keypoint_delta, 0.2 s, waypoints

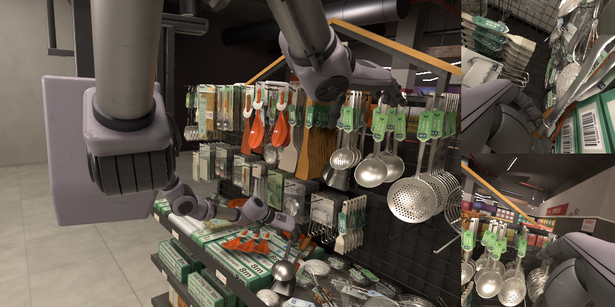R 255 22 587, 32 78 54, 86 -48 19, 96, tips 15 -12 123, 26 105 124, 5 106 125, -16 106 122, -40 102 103. L 286 598 1127, 41 84 37, -88 26 39, 14, tips 16 -31 124, 22 -60 125, 5 -61 125, -12 -55 121, -30 -56 109. Base. Camera 709, 1 21 98, 100 -5 0

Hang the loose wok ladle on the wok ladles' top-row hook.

R500500500t500500500i500500500r500500500 L487485484512497492487504503t504468486i498519492m500510496r500505499l500499500 B500500500
